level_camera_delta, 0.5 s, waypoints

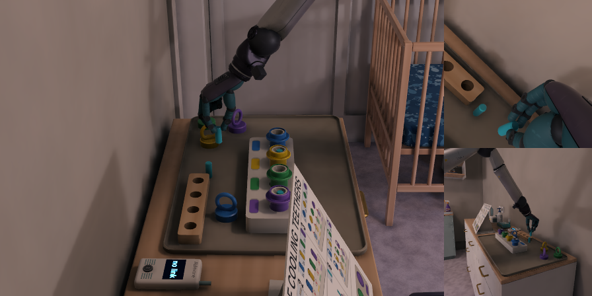R -35 719 1408, -1 100 1, -99 -1 -11, 8, tips 15 35 124, 23 58 125, 6 57 126, -10 41 58, -21 40 52. Base. Camera 839, -2 48 87, 100 4 0

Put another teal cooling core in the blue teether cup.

R619468523499519499492t501512496i499494498m500493497r500501498l500500500 B499501500
